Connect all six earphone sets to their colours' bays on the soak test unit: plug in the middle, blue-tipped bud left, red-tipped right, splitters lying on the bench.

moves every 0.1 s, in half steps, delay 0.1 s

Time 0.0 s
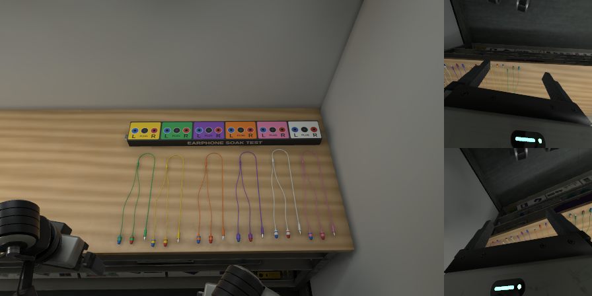C556 R508681270500600500401500516110e565639228 L428665290500600500401500516110e361623265

hold
B504500501
B514500504
B527500509
B540500513
B550501515
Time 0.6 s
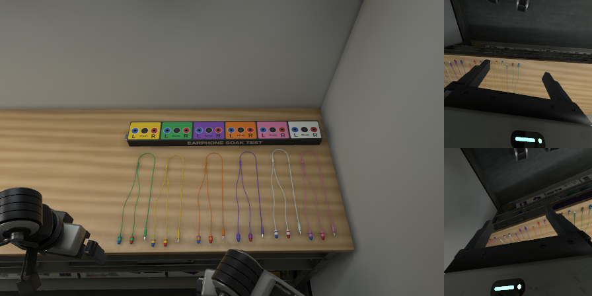C556 R508681279500600500401500514110e565639235 L427665297500600500401500514110e361623270

B557501517
B560501519
B560501519
B556501518
B549501515
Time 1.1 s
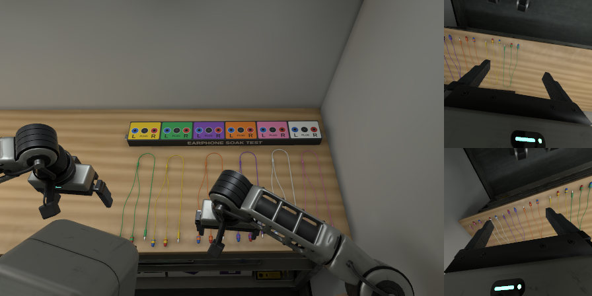C556 R506681315500600500400500508110e566639274 L424665328500600500400500507110e360623294

B540501512
B528500509
B515500505
hold
hold
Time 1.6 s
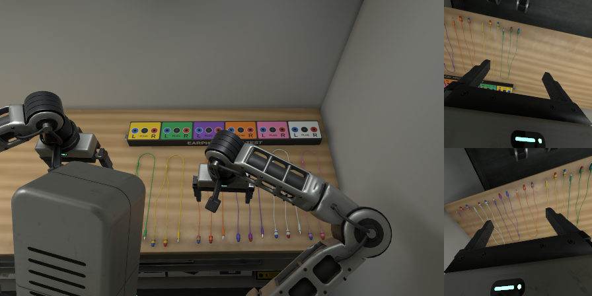C556 R504681334500600500400500504110e565639298 L421665343500600500400500504110e358623310

hold
hold
hold
hold
hold
R500504500 L500504500
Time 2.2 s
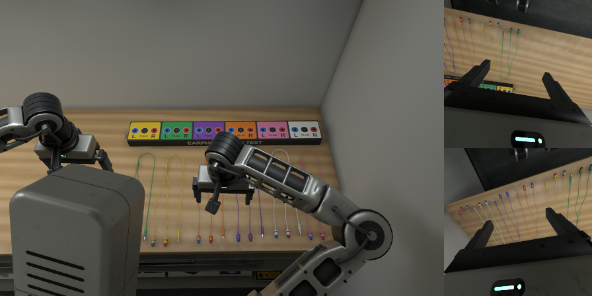C556 R503681333500600500400500504110e565639298 L421665342500600500400500504110e358623310

R500512500e500512500 L500512500e500512500
R500524500e500526500 L500524500e500526500
R500536500e500536500 L500536500e500536500
R500546500e500542500 L500546500e498542500
R500550500e500546500 L500550500e498544500
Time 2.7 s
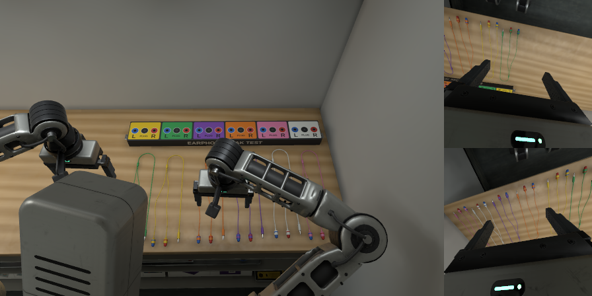C556 R504688333500600500400500504110e565644298 L421672342500600500400500504110e358628310

R500548500e500544500 L500548500e498544500
R500542500e500542500 L500542500e500542500
R500540500e500542500 L500538500e500542500
R500542500e500542500 L500542500e500542500
R500542500e500542500 L500542500e500542500
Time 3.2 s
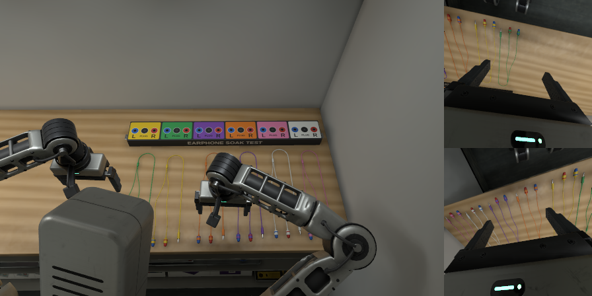C556 R504701333500600500400500504110e565656298 L421684342500600500400500504110e358640310

R500540500e500542500 L500540500e500542500
R500540500e500540500 L500540500e500542500
R500542500e500542500 L500542500e500542500
R500542500e500542500 L500540500e500542500
R500540500e500540500 L500538500e500540500
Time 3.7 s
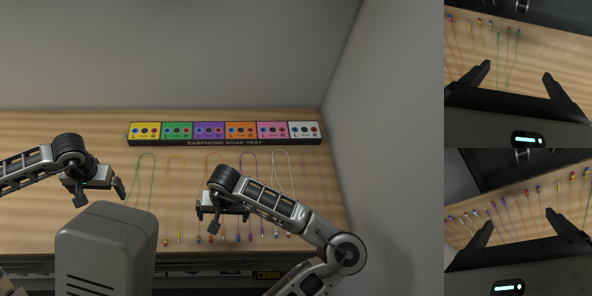C556 R504712333500600500400500504110e565668298 L421696343500600500400500504110e358652310

R500532500e498536500 L500534500e501536498
R500520500e498528500 L500524500e503528497
R500508500 Le502514500
hold
hold
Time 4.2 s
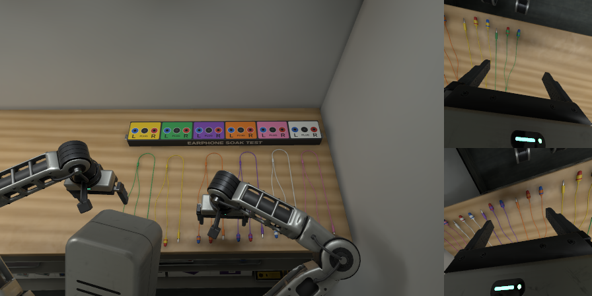C556 R504718333500600500400500504110e565676298 L421702342500600500400500504110e358660310

hold
hold
R502502501500506500460 L500502500500494500460
R507502502500512500460 L500504500500486500460
R511504503502522500460 L500508500502476500460
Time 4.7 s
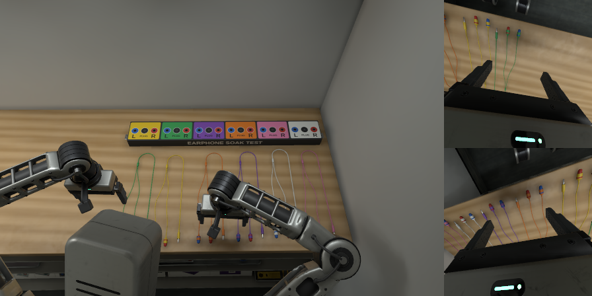C556 R504718333500600500400500507096e565676298 L421702343500600500400500501087e358660310

R516504504504534499460 L500512500504466501460
R522506507504546499460 L500514500504452501463
R527508508504556499460 L501518498504442501500e501488489
R531510509503564497488 L501520498504434501500e505484488
R535510510505570497500 L501522498505426503500e508484492
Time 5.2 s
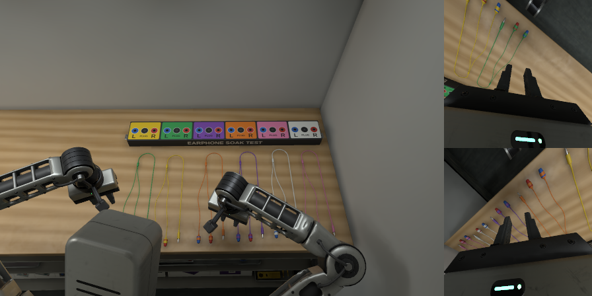C556 R510720335502600503412500547026e568677295 L421706342499600503409500459026e358658308

R537510509505572497500 L500522500505424503500e513482495
R537510509503574495500 L500522498503424503500e515482494
R537510509503574495500 L499522496503424505500e517482496
R537510509503574495500 L500524498503424505500e520484499
R537508509502574493500 L501522496501424506500e520484499
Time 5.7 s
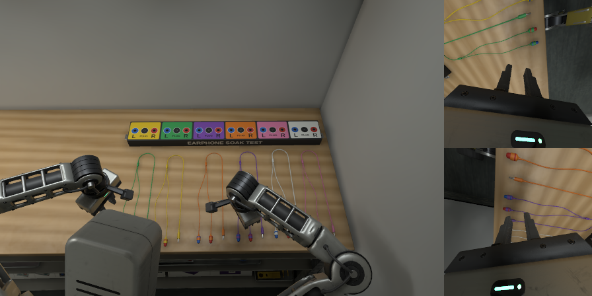C556 R520723337508600503463500593026e570678291 L421712342492600504459500409026e361654307

R537508507500574494500 L501522496501424504500e523484500
R537510507500574494500 L501522496501424506500e523486500
R537510507500574494500 L500524494500424506500e523488502
R534510506499574494500 L501524496497424505500e521490503
R534508506497574495500 L501522496499422504500e517494504
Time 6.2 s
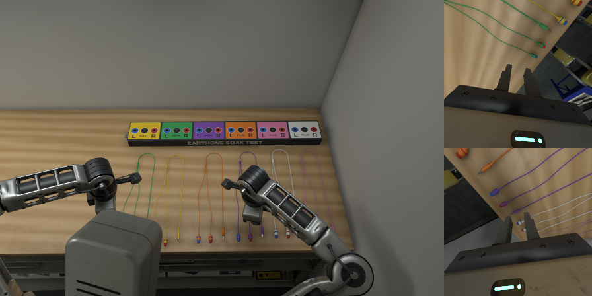C556 R530725339513599495533500594026e571679289 L422719340486599495531500405026e368650307

R534510506497574495500 L502522493497424505500e505508513
R534510506497574495500 L502522493497424505500e500514515
R533510506497572495500 L503522495497424503500e494520516
R532510504495570495500 L505522495495426503500e486526518
R529514499493566498500 L504526491492432502500e486526516
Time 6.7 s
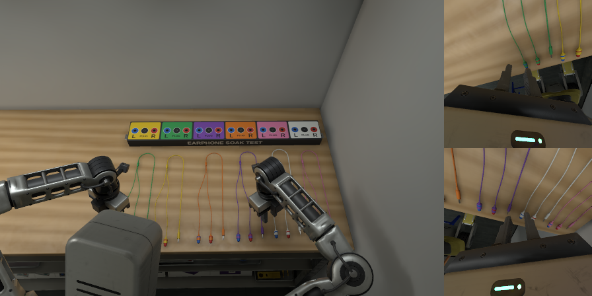C556 R540728341510598483586500550026e572680289 L422725339490598483587500450026e369652310

R525518494493558498500 L504528484490438502500e488518509
R520520489491546496500 L505528480490450502500e485522512
R514520484489534497500 L503528479490462502500e483526513
R510520483489522499500 L501526479490476501500
R506518482492512500500 L501520479490486501500
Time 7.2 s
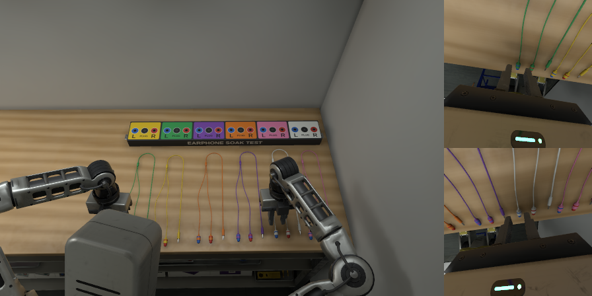C556 R545733338502596471600500507026e573682288 L423733334499596471600500496026e365658314

R502512485494504500500 L500514484492494500500
R501508489496500499500 L501510489
R500506494 L500506494
R500502498498500500500
hold
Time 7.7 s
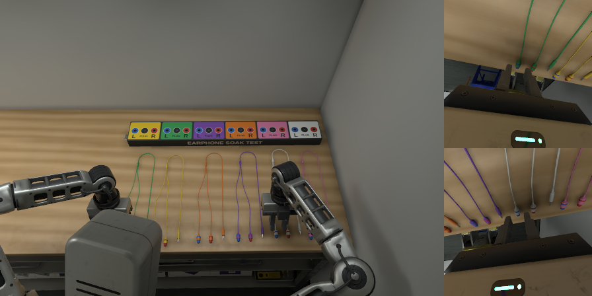C556 R546736335501594467600500503026e574684287 L423736331500594467600500500026e364660315

hold
hold
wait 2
R500510500498502499496 L500510498496500501496
R500522500494502500500 L501520496492498500500
R500530500492502500500 L501530496492498500500
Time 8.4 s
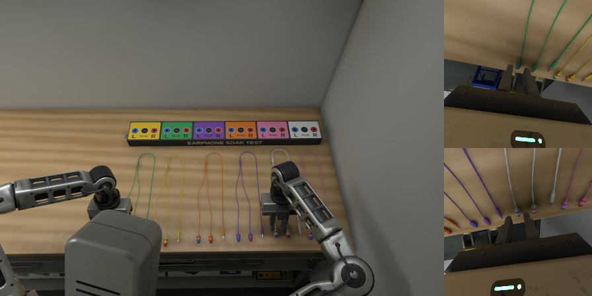C556 R546737335501594465600500503022e574684288 L423737330500594465600500501022e365661315

R500530498492502500500 L501532496494500500500e500526516
R500522500e496500507 L501526498496500499500e496528516
R500514500 L500514500e494520510
L500506500e497510505
hold
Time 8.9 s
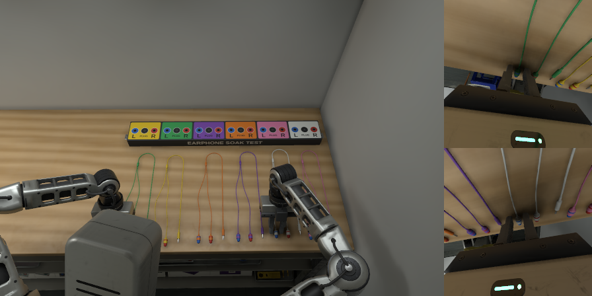C556 R546743335500592461600500502022e573685290 L424743330501592461600500501022e364667319

hold
R500500500500500500478 L500502498500500500478
hold
hold
hold
hold
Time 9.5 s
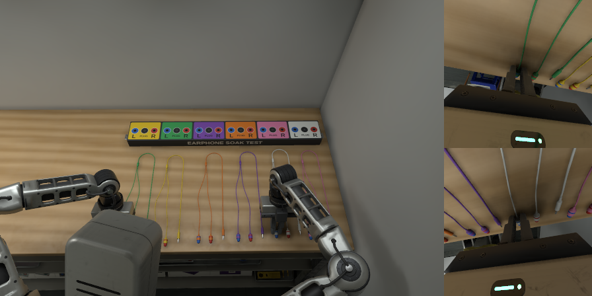C556 R546743335500592461600500502011e573685290 L424743330501592461600500501011e364667319

hold
R500490506502500500500 L499492504
R500478515506500500500 L500480515506500500500
R501460535516500500500 L502460539518500499500
R503446561529502501500 L504444563529500501500
R510446586541502500500 L512444588541500500500
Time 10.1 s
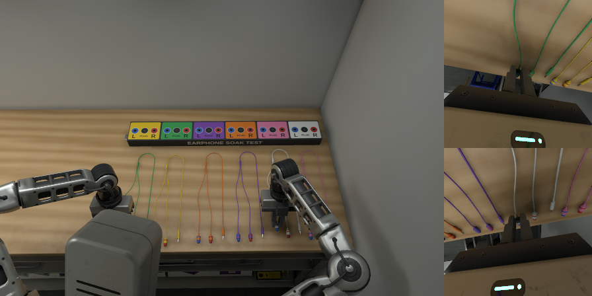C556 R546737341500595469600500501011e572683290 L424737336501595470600500501011e364665317

R520456602548502500500 L525454607549498500500
R530470610551504499500e496490501 L536468617553498499500e539474500
R537480614555506498500e498496500 L544478623555498496500e545478505
R541482613555506496500e500504502 L546482624557498496500
R541482613555508496500e501508504 L546480623557500496500
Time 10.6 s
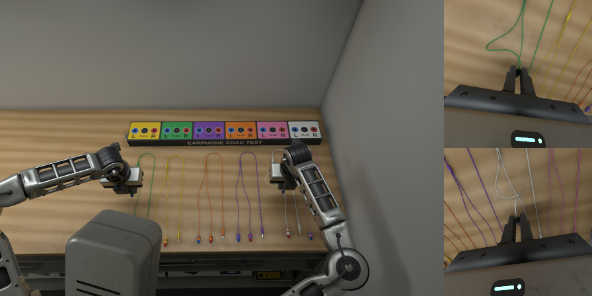C556 R554727369501599515600499497011e571680291 L433727366503599517600497502011e372657316

R539482614555508496500e500510506 L543478619555506496500
R537482612555510496500 L540478618553510497500
R537480612554512494500 L537480614552516495500e524520521
R534478609554512493500 L534480611552522495500e511534526
R531480608554512493500 L532482610550524494500e505546530
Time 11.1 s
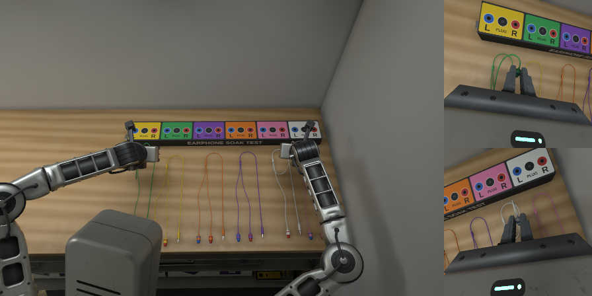C556 R564721400509579560599498487011e569683295 L444721399510578561599494490011e383658321

R530488604552512493500 L531486606550522494500e506554533
R527506596548508494500 L527504598546516494500e513562536
R520522586542504494500 L522520587542512495500e514578538
R515538566532502496500 L515536568532508498500e510580532
R508540548522502497500 L508542548522504498500
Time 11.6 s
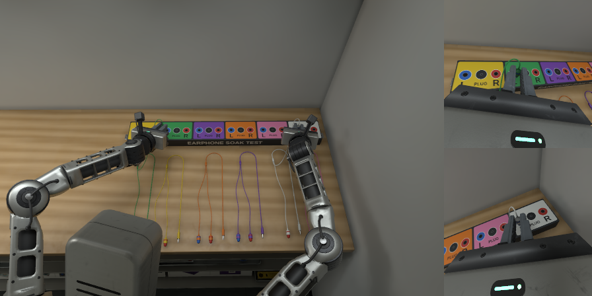C556 R572722426519546587598499479011e563689305 L451721425525547585596498473011e387674330

R504532526512500499500 L504532526514502498500
R500522508 L502524510506502500500
R500510500
hold
hold
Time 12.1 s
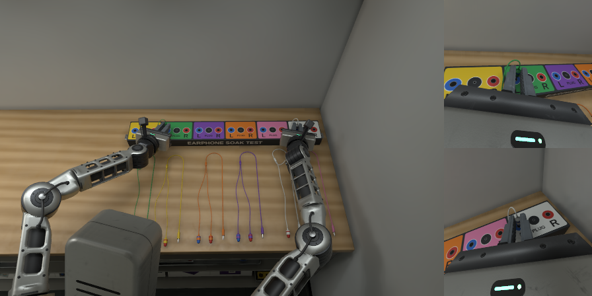C556 R572728431519539590598500479011e560695310 L452727430526539588596500471011e388685333

R500502500
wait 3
R499502502502500500500 L498504499506500499500
R495504503504500499500 L497508497510500498500
R497506503504500499500 L497508497507500496500
R500506500 L498508499
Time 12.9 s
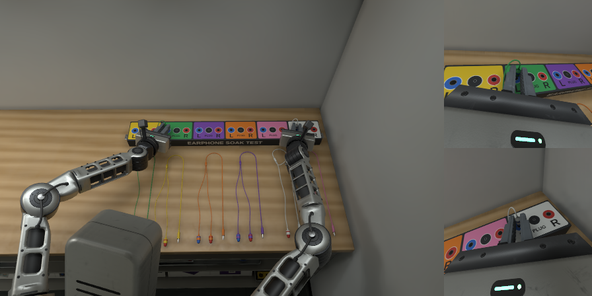C556 R572728431519538590598500479011e560696310 L452728430527536590596500471011e387687334

R502508500 L500508500
R500512500 L502512500
R500522500 L502518500
R500528500 L500522502
R500532500 L500528502
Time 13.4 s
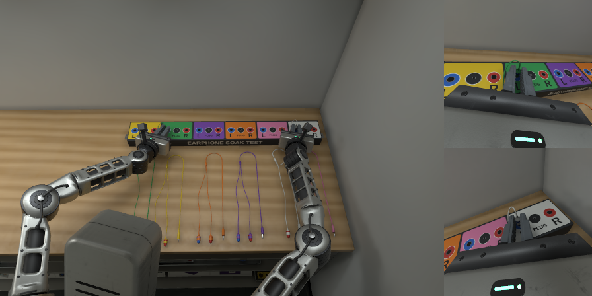C556 R572730431519536591598500479011e560698310 L452730429527533590596500471011e386690334

R500534500 L500532502
R500532502 L498534500
R500524500 L498530500
R500514500 L498520500e508486500
R500504500 L498508500e508480500
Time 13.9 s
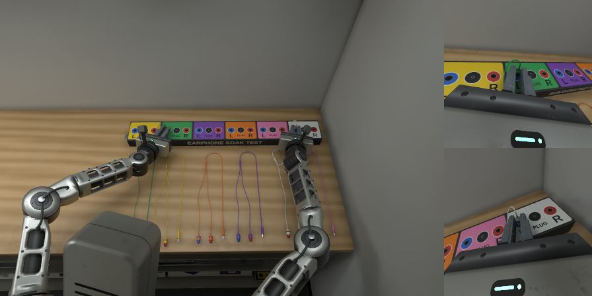C556 R572732431519535592598501479011e560700310 L452731429527531591596499471011e385692334

R500502500 L498506500e504488499
Le502496500
hold
hold
L498506500493498504500
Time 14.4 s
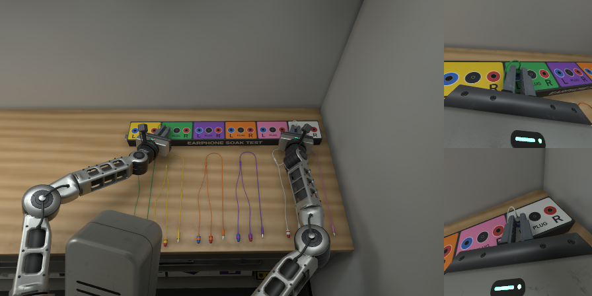C556 R572732431519537591598500479011e560699310 L452731429527533590596499471011e386690334

L499506502489498505500
L499506502488500503500
L499506502488500503500
L500514502
L500522500496500501500
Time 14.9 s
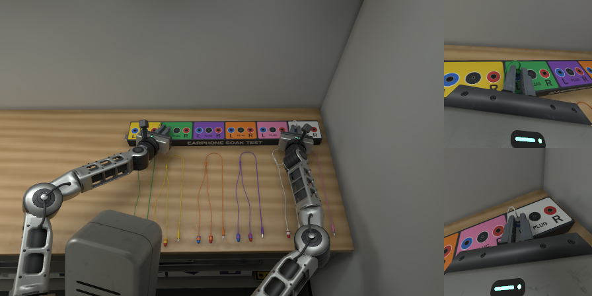C556 R572732431519537591598500479011e560699310 L452731430526541587596500472011e389685334

L498528500496500501500
L498530500
L498524500
hold
L498512500
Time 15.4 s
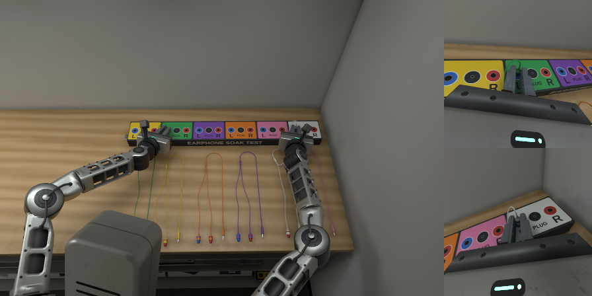C556 R572732431519537591598500479011e560699310 L452732430526541587596500472011e389687334

L498502500
L500500500
R500500500
hold
hold
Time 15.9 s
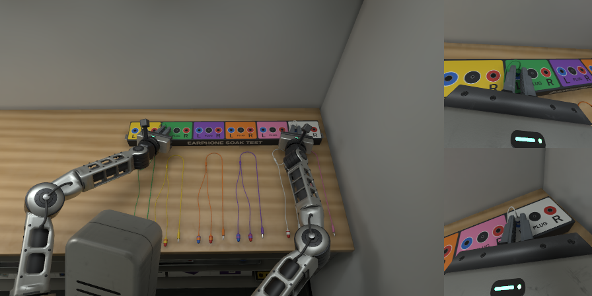C556 R572732431519537591598500479011e560699310 L452732430526543587596500472011e390686334

R500500500500500500510 L500500498500500500510
R500500500500500500509 L500500498500500500509
R500500500
L498500500
R499500496498500500500 L497498497
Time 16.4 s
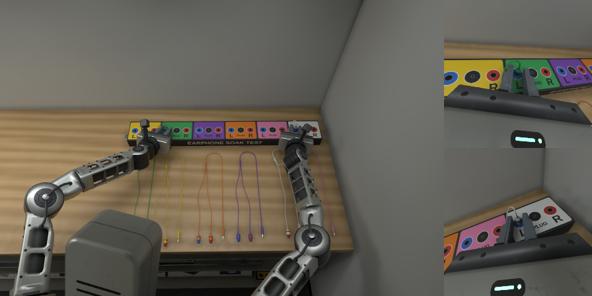C556 R572732431519537591598500479020e560698310 L452732430526543587596500472020e389686334

R497496488496500499500 L495496489496500501500
R495488470490500501500e519470477 L493488473490500502500
R491480449483500504500 L488480452483500504500e481444482
R485472425475500506500 L480474431475500506500e467438475
R482470405465500507500 L473468412468498510500e453446471
